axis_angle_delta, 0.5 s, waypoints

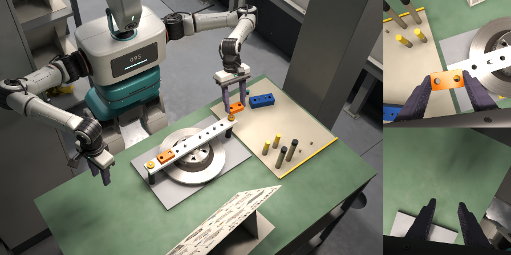R 484 -331 214, 0 0 -100, -96 -28 0, 45. L 464 266 188, 34 -4 -94, -12 -99 0, 61. Base. Camera 1218 -507 1414, -49 37 -79, 56 83 3

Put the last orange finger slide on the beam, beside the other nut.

right position: 0.0 0.0 0.0; rotation: 0.95 0.12 0.30 0.1
left position: 1.3 -8.6 -0.4; rotation: -0.04 -0.01 1.00 8.7; gripper: 5.2
base: 0.0 0.0 0.0
